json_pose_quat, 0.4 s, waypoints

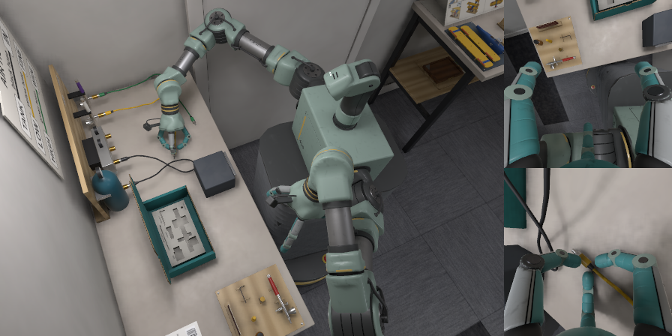R 504 -229 7, 10 54 -84, -15 -82 -55, 23, tips 0 -20 133, 17 10 132, -17 10 132. L 246 227 332, 17 1 -99, 44 -90 7, 142, tips 0 82 147, 71 -41 147, -71 -41 147. Base. Camera 474 484 1166, -17 -44 -88, -96 26 6
{"right": {"position": [0.504, -0.229, 0.007], "rotation": [0.283, -0.955, 0.088, -0.027], "gripper": 0.023, "thumb": [0.000, -0.020, 0.133], "index": [0.017, 0.010, 0.132], "middle": [-0.017, 0.010, 0.132]}, "left": {"position": [0.246, 0.227, 0.332], "rotation": [0.016, 0.970, 0.228, 0.083], "gripper": 0.142, "thumb": [0.000, 0.082, 0.147], "index": [0.071, -0.041, 0.147], "middle": [-0.071, -0.041, 0.147]}, "base": [0.000, 0.000, 0.000]}

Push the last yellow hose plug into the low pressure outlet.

{"right": {"position": [0.504, -0.229, 0.005], "rotation": [0.283, -0.954, 0.092, -0.029], "gripper": 0.014, "thumb": [0.000, -0.015, 0.133], "index": [0.012, 0.007, 0.133], "middle": [-0.013, 0.007, 0.132]}, "left": {"position": [0.247, 0.227, 0.332]}}
